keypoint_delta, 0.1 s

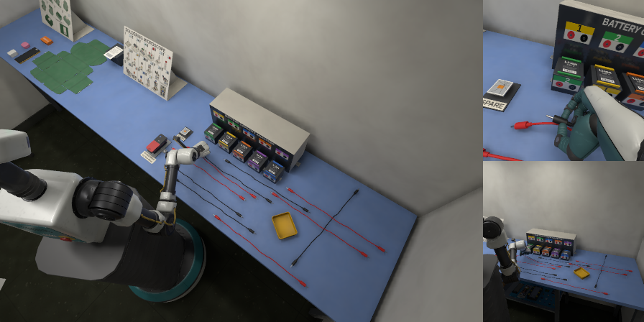R -263 1167 716, -30 91 28, 73 3 69, 0, tips 17 34 106, 19 55 108, 7 44 67, -10 40 60, -21 39 54. Base. Camera 1207, -2 87 49, 100 3 0

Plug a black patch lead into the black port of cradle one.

R518461484510498521508499509t502517490i504483489m500500497r500500499l500501498 B500500500
